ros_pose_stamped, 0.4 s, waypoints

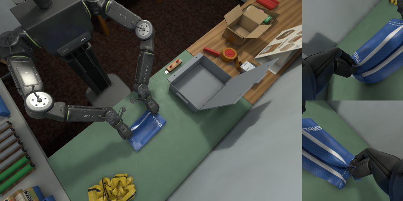R 640 -90 62, 7 0 -100, 100 1 7, 0, tips 13 36 102, 17 46 105, 4 46 104, -11 43 103, -23 44 92. L 636 100 63, 7 0 -100, -100 0 -7, 0, tips 13 -36 103, 18 -48 105, 3 -46 104, -11 -43 102, -23 -43 92. Base. Camera 821 -70 951, -26 23 -94, 67 74 -1
right_pose: {position: {x: 0.6397, y: -0.0898, z: 0.0622}, orientation: {x: 0.704, y: 0.709, z: 0.025, w: 0.026}}
right_gripper: {position: 0.0000}
right_thumb: {thumb_x: 0.0125, thumb_y: 0.0362, thumb_z: 0.1023}
right_index: {index_x: 0.0172, index_y: 0.0464, index_z: 0.1046}
right_middle: {middle_x: 0.0035, middle_y: 0.0461, middle_z: 0.1045}
right_ring: {ring_x: -0.0110, ring_y: 0.0430, ring_z: 0.1026}
right_little: {little_x: -0.0231, little_y: 0.0442, little_z: 0.0920}
left_pose: {position: {x: 0.6359, y: 0.1005, z: 0.0632}, orientation: {x: -0.707, y: 0.707, z: -0.026, w: 0.025}}
left_gripper: {position: 0.0000}
left_thumb: {thumb_x: 0.0133, thumb_y: -0.0361, thumb_z: 0.1028}
left_index: {index_x: 0.0175, index_y: -0.0475, index_z: 0.1050}
left_middle: {middle_x: 0.0034, middle_y: -0.0459, middle_z: 0.1044}
left_ring: {ring_x: -0.0108, ring_y: -0.0426, ring_z: 0.1021}
left_little: {little_x: -0.0228, little_y: -0.0434, little_z: 0.0916}
base: {forward: 0.0000, left: 0.0000, turn_left: 0.000}

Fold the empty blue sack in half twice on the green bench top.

right_pose: {position: {x: 0.6231, y: -0.0876, z: 0.0283}, orientation: {x: 0.704, y: 0.709, z: 0.017, w: 0.018}}
right_thumb: {thumb_x: 0.0132, thumb_y: 0.0398, thumb_z: 0.1012}
right_index: {index_x: 0.0168, index_y: 0.0427, index_z: 0.1038}
right_middle: {middle_x: 0.0036, middle_y: 0.0458, middle_z: 0.1040}
right_ring: {ring_x: -0.0110, ring_y: 0.0429, ring_z: 0.1026}
right_little: {little_x: -0.0226, little_y: 0.0448, little_z: 0.0920}
left_pose: {position: {x: 0.6214, y: 0.1025, z: 0.0292}, orientation: {x: -0.707, y: 0.707, z: -0.019, w: 0.018}}
left_thumb: {thumb_x: 0.0133, thumb_y: -0.0413, thumb_z: 0.1007}
left_index: {index_x: 0.0169, index_y: -0.0429, index_z: 0.1037}
left_middle: {middle_x: 0.0035, middle_y: -0.0454, middle_z: 0.1044}
left_ring: {ring_x: -0.0108, ring_y: -0.0429, ring_z: 0.1021}
left_little: {little_x: -0.0227, little_y: -0.0433, little_z: 0.0916}
base: {forward: -0.0001, left: 0.0000, turn_left: 0.000}
